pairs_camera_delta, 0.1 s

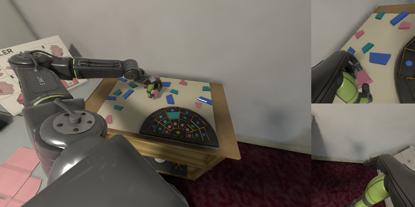R 496 83 300, 0 66 75, 70 -54 47, 96, tips 15 -12 123, 21 106 124, 4 106 125, -13 107 122, -28 104 102. L 3 -50 666, 13 73 67, -65 57 -50, 19, tips 17 -23 107, 17 -69 108, 6 -45 63, -10 -42 56, -22 -42 51. Base. Head 44 49. Camera 537, 0 -66 -75

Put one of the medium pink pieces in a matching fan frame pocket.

R: position x=+0 y=+0 z=+0 rotation rx=+0.1 ry=+0.0 rz=+0.0 | L: position x=+12 y=+25 z=-21 rotation rx=-0.6 ry=+12.8 rz=+14.7 grip=-15 thumb thumb_x=+0 thumb_y=-7 thumb_z=-3 index index_x=+1 index_y=+9 index_z=-4 middle middle_x=+0 middle_y=+0 middle_z=+0 ring ring_x=+0 ring_y=+1 ring_z=+0 little little_x=+0 little_y=+0 little_z=+0 | base forward=+0 left=+0 turn_left=+0.0
